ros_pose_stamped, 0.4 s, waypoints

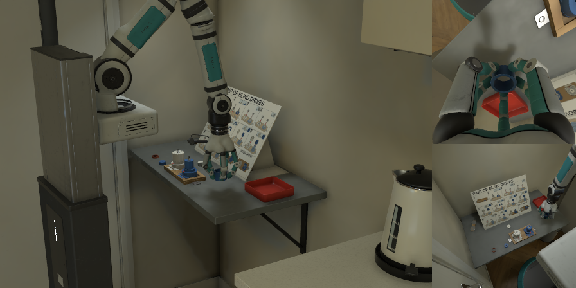R 391 -115 67, 0 -1 -100, 100 -8 0, 40, tips 0 -27 146, 25 -8 146, 16 22 146, -17 23 146, -27 -9 146. Base. Camera -678 -1673 792, 53 79 -31, 83 -56 -1
pose: {position: {x: 0.3912, y: -0.1155, z: 0.0667}, orientation: {x: 0.734, y: 0.679, z: -0.002, w: 0.004}}
gripper: {position: 0.0397}
thumb: {thumb_x: 0.0000, thumb_y: -0.0271, thumb_z: 0.1459}
index: {index_x: 0.0254, index_y: -0.0082, index_z: 0.1465}
middle: {middle_x: 0.0161, middle_y: 0.0224, middle_z: 0.1460}
ring: {ring_x: -0.0172, ring_y: 0.0232, ring_z: 0.1462}
little: {little_x: -0.0269, little_y: -0.0089, little_z: 0.1457}
base: {forward: 0.0000, left: 0.0000, turn_left: 0.000}

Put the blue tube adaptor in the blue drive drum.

pose: {position: {x: 0.3730, y: 0.0261, z: 0.1234}, orientation: {x: 0.731, y: 0.683, z: 0.000, w: -0.001}}
gripper: {position: 0.0249}
thumb: {thumb_x: 0.0000, thumb_y: -0.0145, thumb_z: 0.1398}
index: {index_x: 0.0067, index_y: -0.0026, index_z: 0.1371}
middle: {middle_x: 0.0050, middle_y: 0.0074, middle_z: 0.1368}
ring: {ring_x: -0.0055, ring_y: 0.0080, ring_z: 0.1376}
little: {little_x: -0.0109, little_y: -0.0032, little_z: 0.1376}
base: {forward: -0.0001, left: -0.0003, turn_left: 0.000}
